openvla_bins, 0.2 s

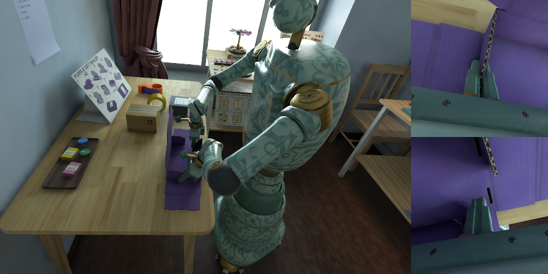R -60 40 1143, -11 78 61, 0 -62 79, 0. L -105 177 990, -63 61 47, -2 -63 78, 3. Base. Camera 1516, 11 -78 -61

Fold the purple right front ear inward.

137 135 121 128 128 128 1 128 128 128 128 128 128 0 128 128 128
